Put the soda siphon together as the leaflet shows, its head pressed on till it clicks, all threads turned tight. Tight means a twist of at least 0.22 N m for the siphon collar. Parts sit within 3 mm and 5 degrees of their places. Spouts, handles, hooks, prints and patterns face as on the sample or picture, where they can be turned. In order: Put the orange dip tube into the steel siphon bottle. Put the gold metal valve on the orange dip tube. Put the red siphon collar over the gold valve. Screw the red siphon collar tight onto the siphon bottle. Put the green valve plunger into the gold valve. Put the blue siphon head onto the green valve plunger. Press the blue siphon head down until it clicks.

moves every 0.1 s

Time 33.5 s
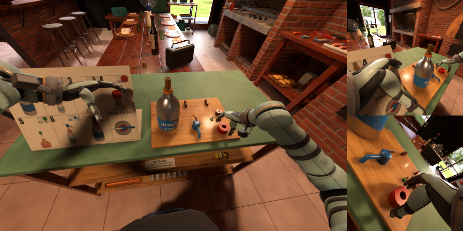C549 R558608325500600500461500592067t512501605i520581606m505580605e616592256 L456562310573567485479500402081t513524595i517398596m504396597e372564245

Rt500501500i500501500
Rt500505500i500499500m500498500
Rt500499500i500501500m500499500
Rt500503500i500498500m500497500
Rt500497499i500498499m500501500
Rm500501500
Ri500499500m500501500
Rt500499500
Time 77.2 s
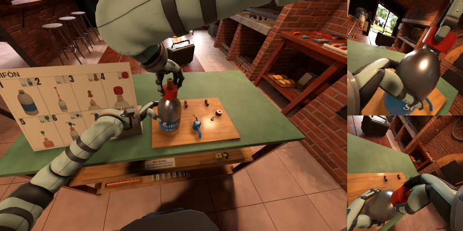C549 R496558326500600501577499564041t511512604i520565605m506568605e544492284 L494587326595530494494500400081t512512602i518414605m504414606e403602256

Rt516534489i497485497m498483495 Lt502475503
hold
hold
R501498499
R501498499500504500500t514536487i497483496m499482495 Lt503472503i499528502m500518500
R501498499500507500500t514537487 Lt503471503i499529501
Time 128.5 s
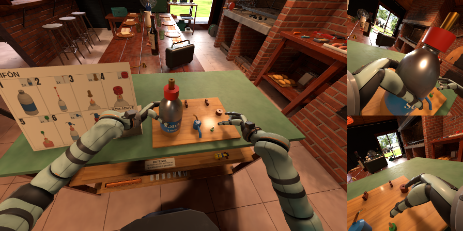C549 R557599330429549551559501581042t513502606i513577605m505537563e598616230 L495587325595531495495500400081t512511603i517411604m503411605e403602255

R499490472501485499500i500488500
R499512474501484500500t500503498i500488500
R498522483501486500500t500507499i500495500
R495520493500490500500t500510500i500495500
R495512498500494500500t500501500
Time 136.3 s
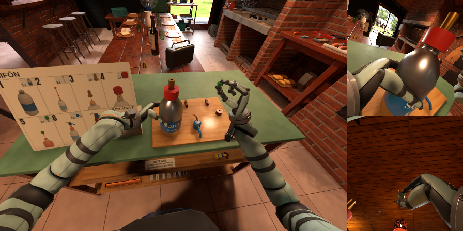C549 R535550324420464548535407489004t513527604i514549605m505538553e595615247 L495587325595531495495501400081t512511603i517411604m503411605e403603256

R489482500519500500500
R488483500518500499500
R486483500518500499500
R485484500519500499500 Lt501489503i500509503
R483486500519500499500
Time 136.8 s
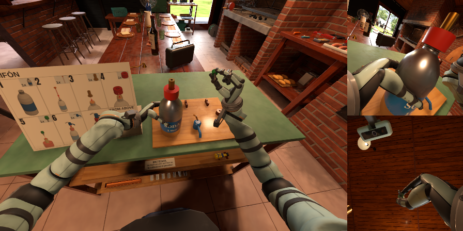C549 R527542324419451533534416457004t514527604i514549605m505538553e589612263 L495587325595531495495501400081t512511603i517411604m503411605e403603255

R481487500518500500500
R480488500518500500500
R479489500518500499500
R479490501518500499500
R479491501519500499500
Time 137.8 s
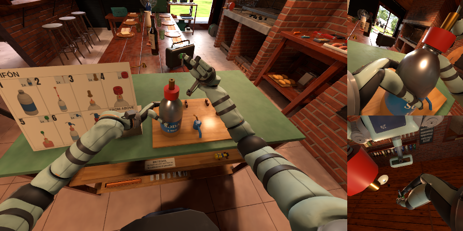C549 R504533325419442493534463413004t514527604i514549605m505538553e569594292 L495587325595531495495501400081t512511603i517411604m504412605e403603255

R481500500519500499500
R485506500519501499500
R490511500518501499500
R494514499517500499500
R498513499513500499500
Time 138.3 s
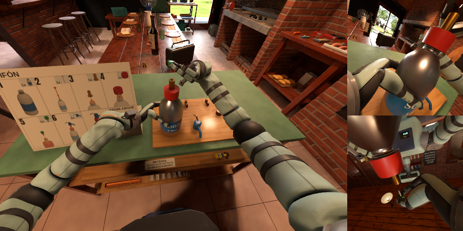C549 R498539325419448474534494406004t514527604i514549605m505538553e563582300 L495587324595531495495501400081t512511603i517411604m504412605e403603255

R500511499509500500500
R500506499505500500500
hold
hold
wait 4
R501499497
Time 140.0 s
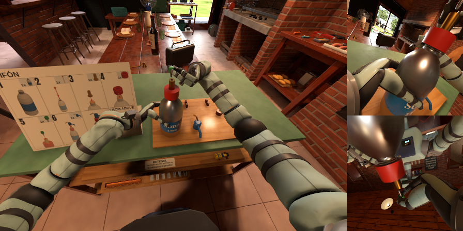C549 R498541324419450471534500406004t514527604i514549605m505538553e564581301 L495587324595531495495501400081t512511603i517411604m504412605e403603255

R502502497501500501500
R501504498
R500505498
R500503498
R500502498
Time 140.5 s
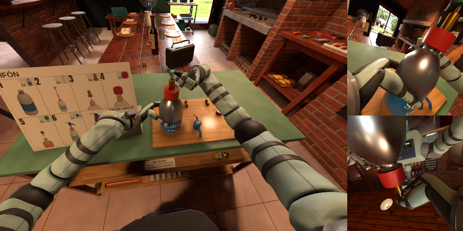C549 R499544324419449471534501406004t514527604i514549605m505538553e564582300 L495587324595531495495500400081t512511603i517411604m504412605e403603255

hold
hold
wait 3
R501499498
R501501498
R501503498
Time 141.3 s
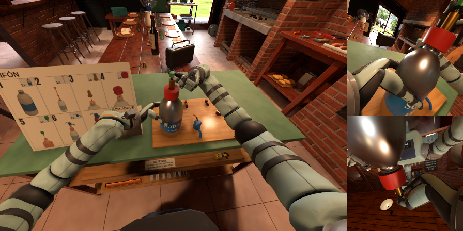C549 R499545324419449471534501406004t514527604i514549605m505538553e564582300 L495587324595531495495501400081t512511603i517411604m504412605e403603255

R500504499
R500503499
R500502498
hold
hold
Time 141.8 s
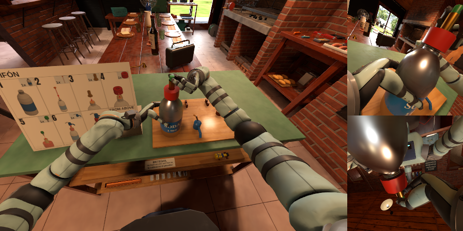C549 R499548324419449471534501406004t514527604i514549605m505538553e564583300 L495587324595531495495501400081t512511603i517411604m504412605e403603255

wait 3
Rt501506498i501495498
Rt500501500i500499500
Rt500499500i500501500
Rt500498500i500501500
Rt500498500i500502500 Li501509502m499505501
Rt500497500i500503500
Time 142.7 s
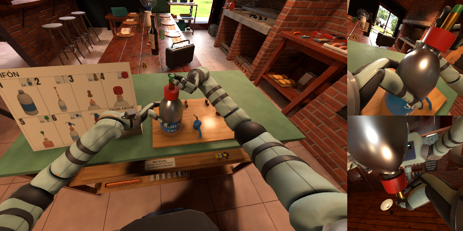C549 R499548324419449471534501406008t514524605i513551606m505538553e564583300 L495587324595531495495500400081t512511603i518411604m503412606e403603255

Rt500492500i500509500m500499504
Ri499510500m500499503
Rt499495500m500498506
Rm500499506
Rm500500505
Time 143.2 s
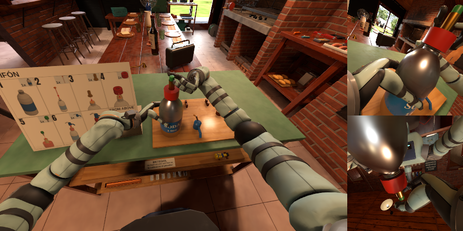C549 R499548324419449471534501406019t513517605i513562606m505536559e564583300 L495587324595531495495500400081t512512603i518412604m503412606e403603255

Rm500501503
R503498499m500501502
R508498501
R514498503498501499500
R519498504496503496500
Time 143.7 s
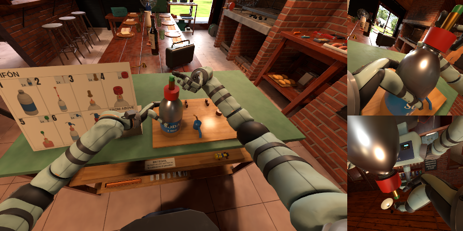C549 R503548326418450473532499405020t513517605i513562606m505537562e567583299 L495587324595531495495500400081t512512603i518412604m503412606e403603255

R520498503494505493500 Li499507502
R517499502491507490500
R515499501489508488500
R513499501489508488500
R512500500489508488500
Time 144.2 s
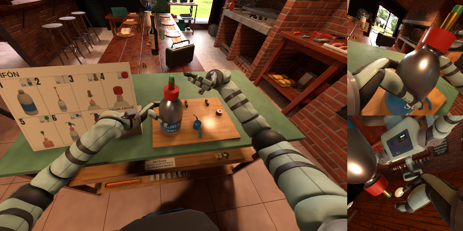C549 R511548328407465493516476404020t513517605i513562606m505537562e580586294 L495587324595531495495501400081t512512603i517411604m503412606e403602255

R511502500489508488500
R510503499489508488500
R509505499490508488500
R508507499490508488500
R506508498489508488500
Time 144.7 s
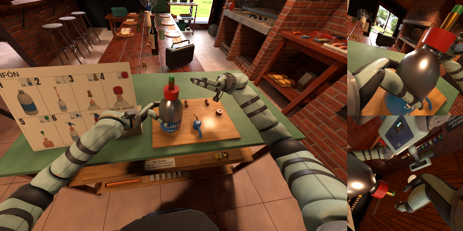C549 R516553329402488513494456411020t513517605i513562606m505537562e593588287 L495587324595531495495501400081t512512603i517411604m503412606e403603255

R505509497489508488500
R505509497490508488500
R505510497490508488500
R505510498489508488500
R504510498489508488500
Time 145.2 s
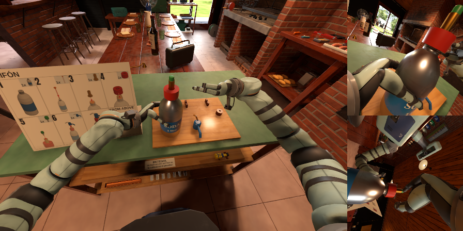C549 R519560329405515528469443424020t513517605i513562606m505537562e605585279 L495587325595531495495501400081t512512603i517411604m503412606e403603255

R504510497489508488500
R504510497490508488500
R504510498490508488500
R504510498489508488500
R504510498489508488500
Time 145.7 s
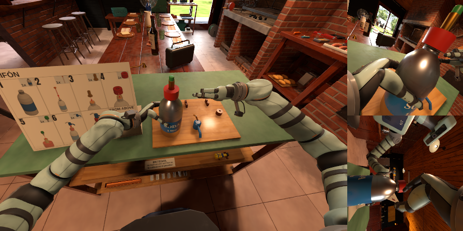C549 R521566329415540535447439441020t513517605i513562606m505537562e614577273 L495587325595531495495501400081t512512603i517411604m503412606e403602255

R504509498490507487500e510482496
R504510499490508487500e509480498
R503510499489508488500
R503510498489508488500
R503510498489508487500
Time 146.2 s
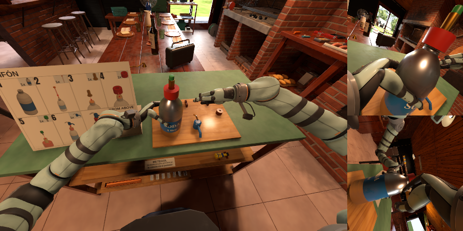C550 R524574328435567536424445465020t513517605i513562606m505537562e620565271 L495587324595531495495501400081t512512603i517411604m503412606e403602255

R503510498489508487500
R503510499489508488500
R503510499489508488500
R503510499490508487500
R503510499490508487500
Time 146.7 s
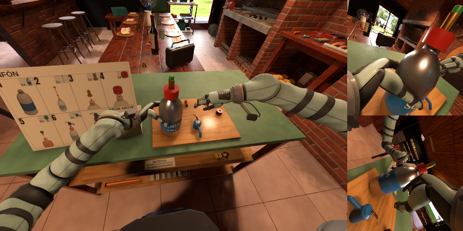C550 R527581328459587528409461488020t513517605i513562606m505537562e620552272 L495587324595531495495501400081t512512603i517411604m503412606e403602255

R502511499489508488500
R501511500489508488500
R501511500489508488500
R500511500489508488500
R500511500489508487500
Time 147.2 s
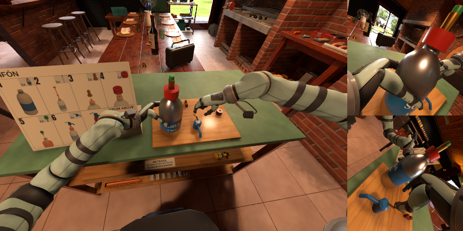C550 R528589328483598513402482509020t513517605i513562606m505537562e617546278 L495587324595531495495501400081t512512603i517411604m503412606e403602255

R499511500490508487500
R499510500491508489500
R499508499492506491500
R499505499495504494500
hold
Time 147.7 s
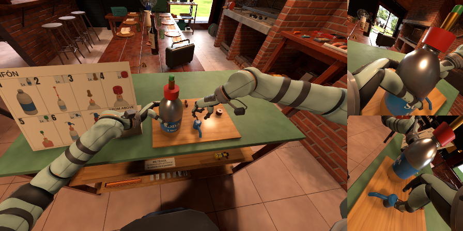C550 R529594328500600500402500521020t513517605i513562606m505537562e612545284 L495587324595531495495501400081t512512603i517411604m503412606e403602255

hold
hold
hold
R499499499
R499499500
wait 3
Ri500501500m500500501
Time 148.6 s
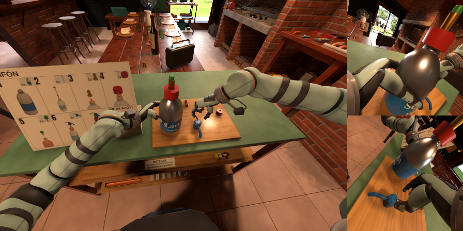C550 R528594328500600500402500521020t513517605i513562606m505537562e611545284 L495587324595531495495501400081t512512603i517411604m503412606e403602255

Rt500494501i501508501m499500510
Rt500484501i502516501m498508527
Rt500477499i505521499m498537539
Rt500479498i505519498m500549532
Ri505512498
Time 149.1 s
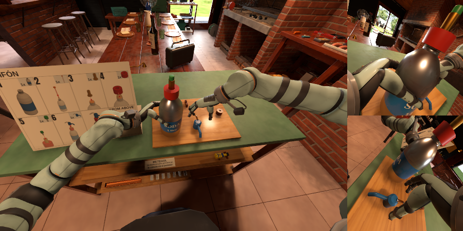C550 R528594328500600500402500521075t512493604i518586605m503574606e611545284 L495587324595531495495501400081t512512603i517411604m503412606e403602255

Rm502524502
hold
hold
R500499499t500509501i501495501m501494499
R500500499t500515501i500490500m500488499
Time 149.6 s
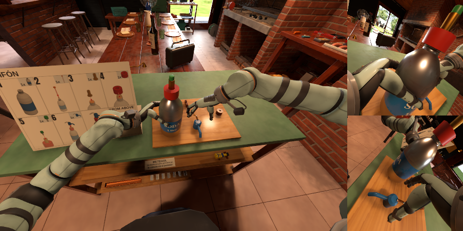C550 R528594328500600500402500521078t513495604i520584606m505585605e611545284 L495587324595531495495501400081t512512603i517411604m503412606e403602255

Rt500515501i500489500m500489500
R499500499t500512500m500488500
R499501499t500505500i500492499m500493500
Rt500504500i500496500m500495500
R500500498i500495500m500496500
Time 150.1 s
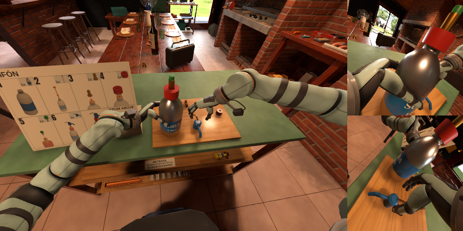C550 R528595328500600500402500521050t513509605i520571605m505572605e611545284 L495587324595531495495501400081t512512603i517411604m503412606e403602255

R500501498t500503500i500499500m500499500
R500505499t500508499i500497500m500497500
R500511499t500501500i500499500m500499500
R500520499t500504500i500496500m500496500
R500525500t500497500i500499500m500499500
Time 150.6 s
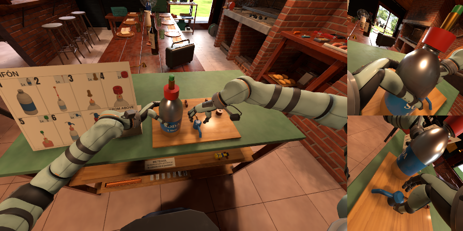C550 R528603328500600500402500521042t513513605i520568605m505568605e611548284 L495587324595531495495501400081t512512603i517411604m503412606e403602255

R499520500t500497500
R499512498
R500505498
hold
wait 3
Rt500506500i500495500m500495500
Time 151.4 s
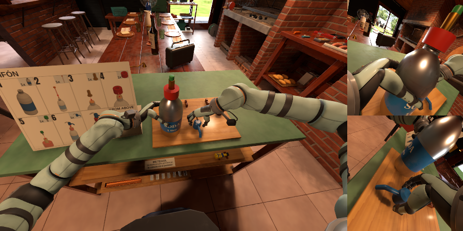C550 R528608328500600500402500521045t512510604i520568605m505568605e611551285 L495587324595531495495501400081t512512603i517411604m503412606e403602255

Rt500511500i500489500m500489500
R500498500t500512500i500488500m500488500
Rt500511500i500489500m500489500
R499498499t501503499i500499499m500500499
Rt502513496i499496498m500497497
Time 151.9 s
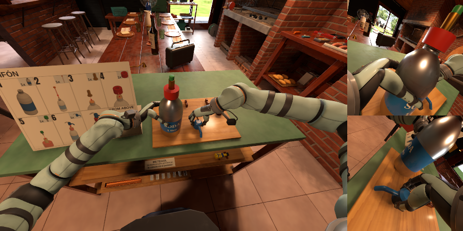C550 R528608329500600500402500521028t512517605i520558606m505558606e611551285 L495587324595531495495501400081t512512603i517411604m503412606e403602255

Rt503523493i499492497m500493496
Rt502522493i499490497m500491497
Rt502523493i499486497m500488497
hold
R500496499
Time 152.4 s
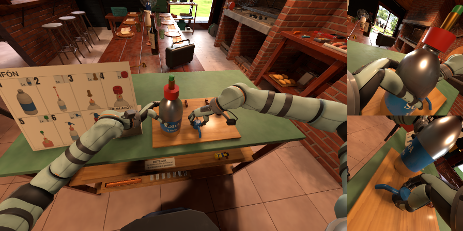C550 R528608329500600500402500521026t513520604i521559605m505558605e611551285 L495587324595531495495501400081t512512603i517411604m503412606e403602255

R500492499
R499484499500496501500
R499473499500490501500
R497465499500485500500
R495462498500482500500
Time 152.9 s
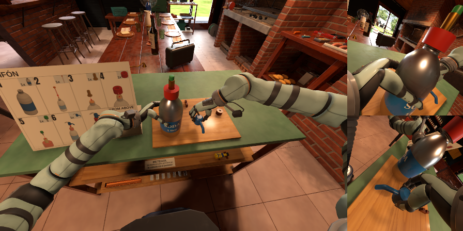C550 R528600329500600500401500511026t513520604i521558605m506558605e610548286 L495587324595531495495501400081t512512603i517411604m503412606e403602255

R493461498500482500500
R492461498500482500500
R490462497500481500500 Li500508502m501504500
R489462497500481500500
R487462497500481499500
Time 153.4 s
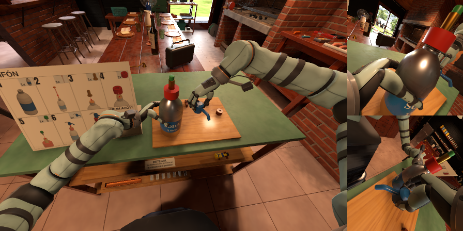C550 R523577328499600500404499472026t513520604i521558605m506558605e602541292 L495587324595531495495500400081t512512603i517412604m504412605e403602255

R486463498500482499500
R486463497500482500500
R486463497500482500500
R485464497500482500500
R484464496500481500500
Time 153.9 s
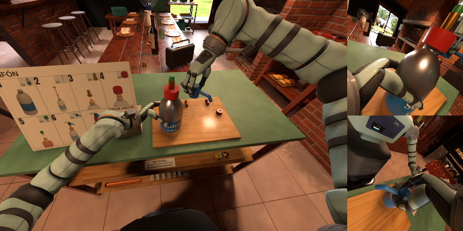C550 R516557327500600500419500441026t513520604i521558605m506558605e588531299 L495587324595531495495500400081t512512603i518412604m504412605e403602255

R484464496500481500500
R484464497500482500500
R484465497500482500500
R483465496500481500500
R482466496500481500500
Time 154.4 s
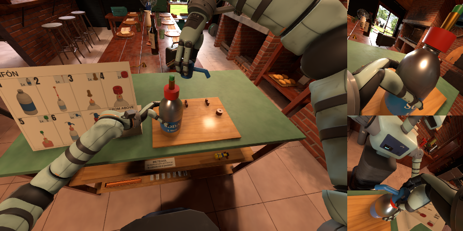C550 R507538326500600499445499416026t513520604i521558605m506558605e568517301 L495587324595531495495500400081t512512603i518412604m504412605e403602255

R480468496501481500500
R480479495501482500500
R484498495501482500500
R490512496500485500500
R496517497500489500500e489502500
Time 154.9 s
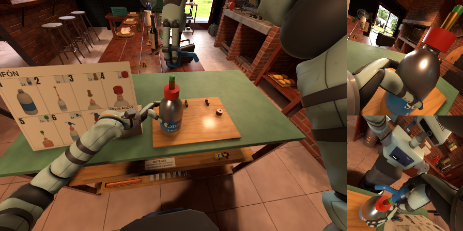C550 R498532325500600499475499403026t513520604i521558605m506558605e548508297 L495587324595530495495500400081t512512603i518411604m504412605e403602255

R501514498501493500500e497502501
R502506497e499501501
hold
Lt502488503m499504501
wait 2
Rt503523493i497487496
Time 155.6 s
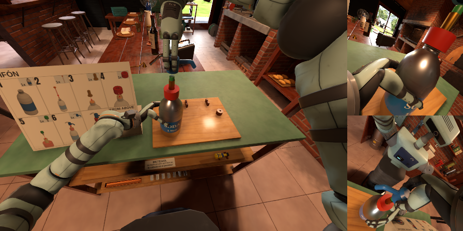C550 R498536325500600500481500402026t513520604i521558605m506558605e548508297 L495587324595531495495500400081t512511603i517412604m503412606e403602255

hold
R502500497
hold
hold
hold
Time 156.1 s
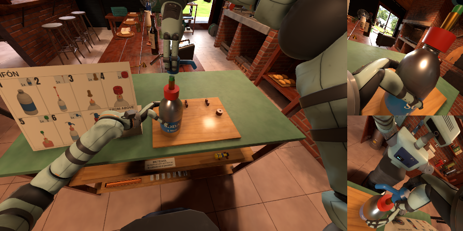C550 R498536324500600500481500402026t514520604i520558605m505558605e548508297 L495587324595531495495501400081t512511603i517412604m503412606e403603255

R500500496499497500500
R500501494499494500500
R500503495
R500506497500498500500
R501509498
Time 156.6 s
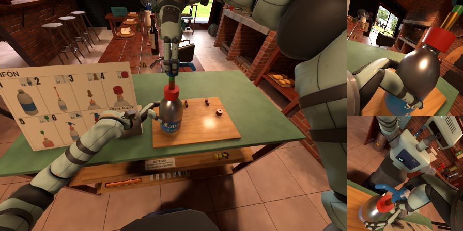C550 R498538324500600499487499401026t514520604i520558605m505558605e547508297 L495587324595531495495501400081t512511603i517411604m503412606e403603255

R501510497
R501511497
R501511498
R501512498
R501513498
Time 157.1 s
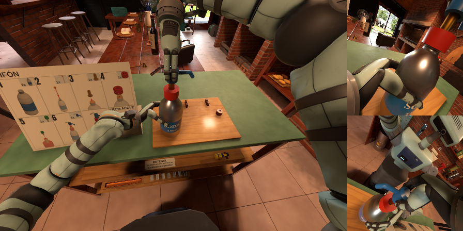C549 R497544323500600499487499401026t514520604i520559605m505558605e550512300 L495587325595531495495501400081t512511603i517411604m503412606e403603255

R501516500t501523492m500490496
R501517501
R501513500t501524492i498488497
R502508499
R502507499
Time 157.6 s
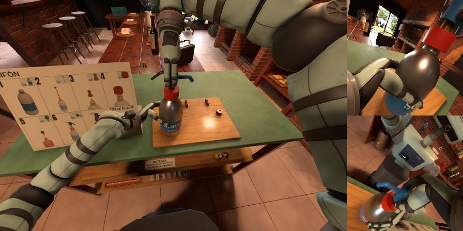C549 R497548323500600499487499401026t514518604i520557605m505557604e552515301 L495587325595531495495501400081t512511603i517411604m503412606e403603255

R501507500
hold
hold
hold
R501503500
R501500500
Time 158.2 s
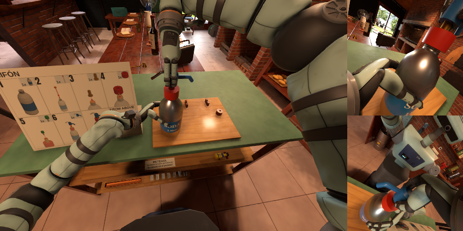C549 R497548324500600499487499401026t513518604i520558605m506557604e552515301 L495587325595531495495501400081t512511603i517411604m503412606e403603256

R501497499
R501493499
R501486498
R501479497
R501479497
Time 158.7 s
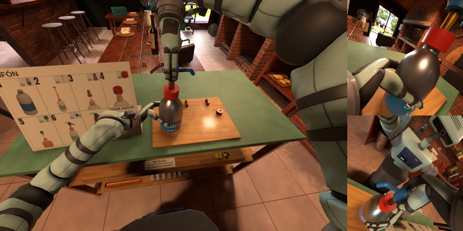C550 R498542323500600499487499401026t513519604i520558605m506558604e550511299 L495587324595531495495501400081t512511603i517411604m503412606e403602255

R501485497
R501492498
hold
hold
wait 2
R501500498496499499500
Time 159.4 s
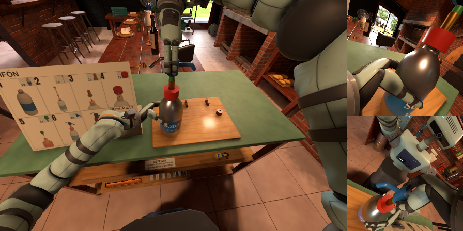C550 R498539323500600499487499401026t513519604i520558605m506558604e548508298 L495587324595531495495501400081t512511603i517411604m503412606e403602255

R500500498494499499500t502524493i498488497m499489496e476488490
R500499498496500499500e472480482
R501497498e481488486
Re493498496
hold
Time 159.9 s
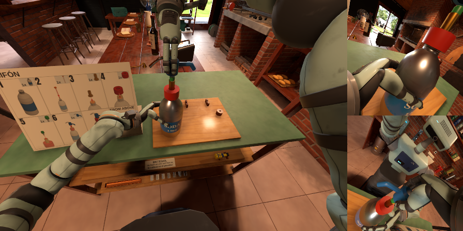C549 R497539324502600493488493401026t514519604i520558605m504558604e539502292 L495587325595530495495501400081t512511603i517411604m503412606e403603255

hold
hold
hold
hold
R502500497500500501500
Lt501489503i500509502m500505500
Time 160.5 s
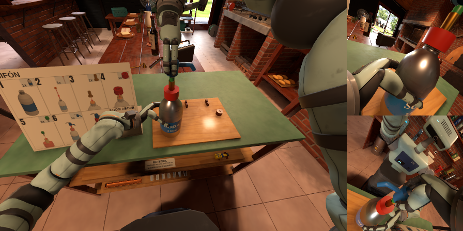C549 R498539324501600493488493401026t514519604i520558605m504558604e539503292 L495587325595531495495501400081t512511603i517411604m503412606e403603255

hold
R501500496t500523493i499487496
hold
hold
hold
